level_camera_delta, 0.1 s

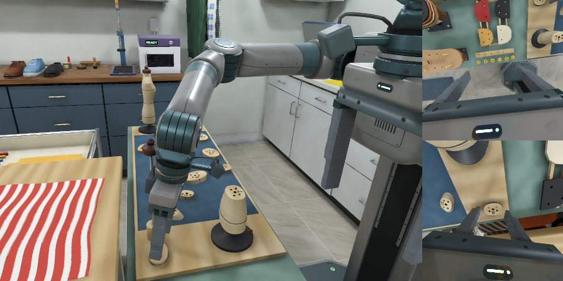R -95 450 485, -17 99 2, -10 0 -99, 68. L 197 212 289, 0 100 0, -27 0 96, 128. Base. Camera 509, 1 40 92, 100 -3 0

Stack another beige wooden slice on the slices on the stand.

R500503500500500501500 L500500500500500500500 B500500500
